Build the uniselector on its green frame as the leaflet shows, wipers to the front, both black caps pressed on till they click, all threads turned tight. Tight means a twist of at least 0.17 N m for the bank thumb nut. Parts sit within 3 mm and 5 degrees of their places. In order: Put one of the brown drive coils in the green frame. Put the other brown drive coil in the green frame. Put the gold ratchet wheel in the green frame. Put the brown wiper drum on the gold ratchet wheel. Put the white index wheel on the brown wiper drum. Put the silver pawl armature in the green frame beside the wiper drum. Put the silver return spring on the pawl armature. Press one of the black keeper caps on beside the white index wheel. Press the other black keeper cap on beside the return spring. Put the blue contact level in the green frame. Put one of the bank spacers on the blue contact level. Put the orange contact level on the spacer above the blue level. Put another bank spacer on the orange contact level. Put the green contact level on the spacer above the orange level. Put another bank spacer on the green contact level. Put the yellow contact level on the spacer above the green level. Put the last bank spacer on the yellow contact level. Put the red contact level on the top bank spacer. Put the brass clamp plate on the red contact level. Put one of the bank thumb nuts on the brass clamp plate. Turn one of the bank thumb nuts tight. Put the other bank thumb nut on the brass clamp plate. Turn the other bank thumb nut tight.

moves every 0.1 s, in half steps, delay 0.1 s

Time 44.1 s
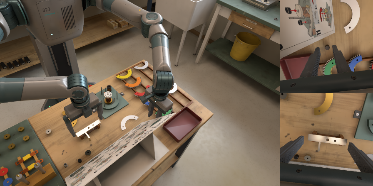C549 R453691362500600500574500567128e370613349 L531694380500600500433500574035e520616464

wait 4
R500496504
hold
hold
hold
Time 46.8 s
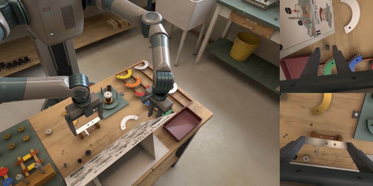C549 R454687364501600500574500567123e371609350 L531694380500600500433500574035e520615464

R513428614
R516450639
R518474652
R518486656e584484527
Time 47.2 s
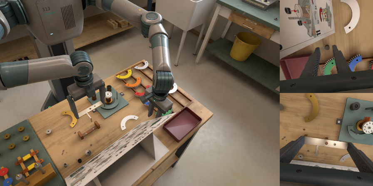C549 R456676382500600499574500567123e379603352 L531694380500600500433500574035e520615464

R519496654e589490531
R518502652e595492538
R513510635
R511516613
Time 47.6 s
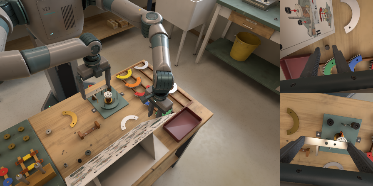C549 R459675405500600499574500567123e390601356 L531694380500600500433500574035e520615464

R507520577
R504522546
R500516522
hold
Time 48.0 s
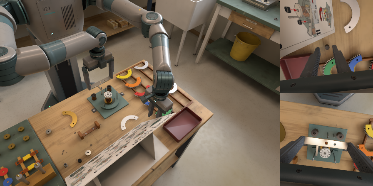C549 R461679420500600500574500567123e401603361 L531694380500600500433500574035e520615464

R499500504
hold
hold
R499500502
R497504501
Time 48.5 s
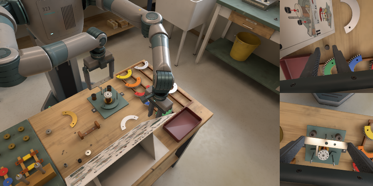C549 R461680421500600500574500567123e402603361 L531694380500600500433500574035e520615464

R497508501
R498510499
R498512499
R498512499
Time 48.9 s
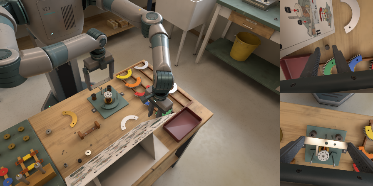C549 R461682421500600500574500567123e402605361 L531694380500600500433500574035e520615464

R497512501
R499510502
R499510502
R499510502
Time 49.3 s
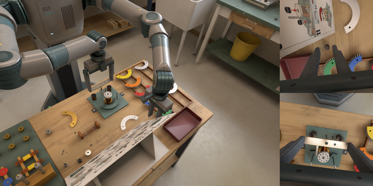C549 R461684421500600500574500567123e402606361 L531694380500600500433500574035e520615464

R499512502
R497512501
R497512501
R497512501
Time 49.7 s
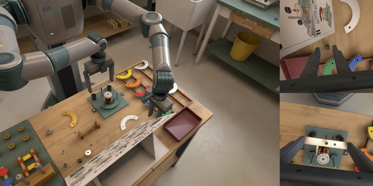C549 R461686421500600500574500567123e402608361 L531694380500600500433500574035e520615464

R497512501
R499512502
R499510502
R499510502
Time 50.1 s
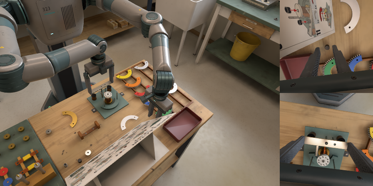C549 R461689421500600500574500567123e402609361 L531694380500600500433500574035e520615464

R498508499
hold
hold
R499498502
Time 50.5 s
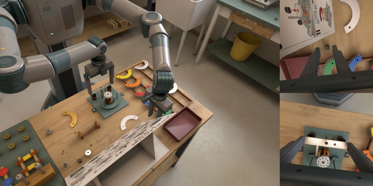C549 R461690421500600500574500567123e402610361 L531694380500600500433500574035e520615464

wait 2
R499510502
R497522501
R497530501
R499528502
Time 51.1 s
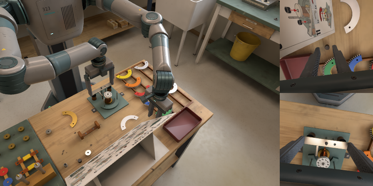C549 R461693421500600500574500567123e402612361 L531694380500600500433500574035e520615464

R499518502
hold
hold
hold
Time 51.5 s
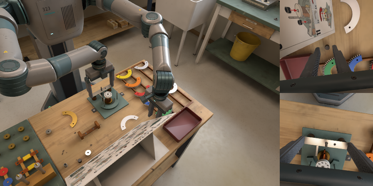C549 R461695421500600500574500567123e402614361 L531694380500600500433500574035e520615464

hold
hold
R498500499
hold
hold
R497500501500500500510
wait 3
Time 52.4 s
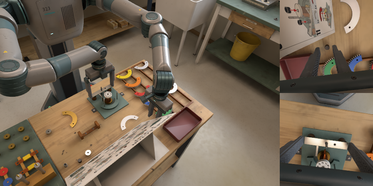C549 R461696421500600500574500567128e402614361 L531694380500600500433500574035e520615464

R497490501
R497474501
R495446490500506500500
R490416469500518500500e469440486
R483408432500534500460e440440473
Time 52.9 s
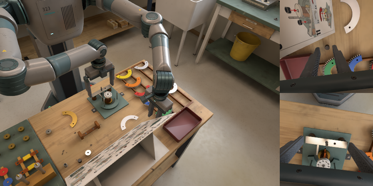C549 R461691420500600500575500566128e400609360 L531694380500600500433500574035e520615464

R470422391500550500460e408452461
R463452360500562500460e388476456
R459478342500572500460e383492458
R457498336500578500460
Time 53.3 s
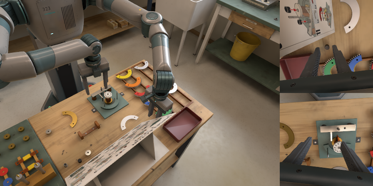C549 R456679402500600500591499542069e384603353 L531694380500600500433500574035e520615464

R457508335500582500480
R457516336497584501500
R457522336497586501500
R457526336497584501500
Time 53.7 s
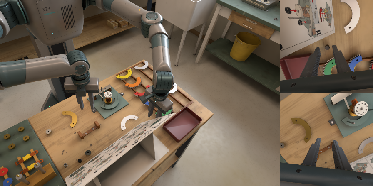C549 R450680374500600501600500495034e367605349 L531694380500600500433500574035e520615464

R457528336498582499500e443520492
R457530336498578499500e457516495
R458532337498574499500
R461536347498564499500
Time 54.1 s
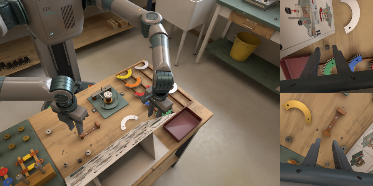C549 R443686346500600501586500450034e357608348 L531694380500600500433500574035e520616464

R468536364498552499500
R473536396498536499500
R483532432
R492522463
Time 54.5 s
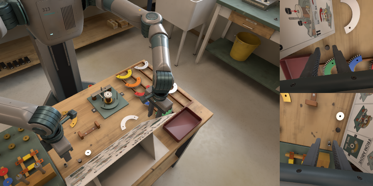C549 R437692324500600501568501427034e356613348 L531694380500600500433500574035e520615464

R499512487
hold
R501498503497500501500
hold
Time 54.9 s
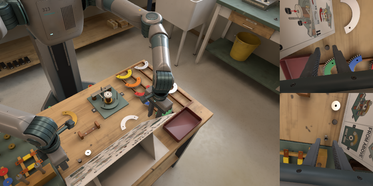C549 R436695320500600500567500426034e356614348 L531694380500600500433500574035e520615464

hold
R502506505
R504516508
R503528510
